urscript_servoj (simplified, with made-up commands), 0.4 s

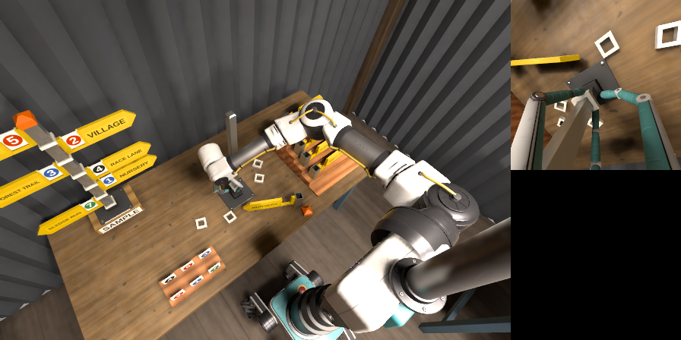R joints 87 6 -115 81 85 -76 48, 588 8 88, 0 -21 -98, 87 49 -11, 39, tips 0 -31 199, 15 9 197, -25 14 199. Torso joints 351. Base. Camera 102 274 1104, 41 -34 -84, -60 -80 3
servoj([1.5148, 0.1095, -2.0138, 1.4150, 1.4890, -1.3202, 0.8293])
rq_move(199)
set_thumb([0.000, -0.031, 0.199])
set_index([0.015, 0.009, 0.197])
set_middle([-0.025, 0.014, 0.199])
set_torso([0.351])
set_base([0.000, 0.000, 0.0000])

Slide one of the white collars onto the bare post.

servoj([1.4450, 0.0772, -2.0536, 1.3344, 1.4506, -1.2589, 0.8156])
rq_move(221)
set_thumb([0.000, -0.023, 0.198])
set_index([0.015, 0.008, 0.197])
set_middle([-0.017, 0.004, 0.196])
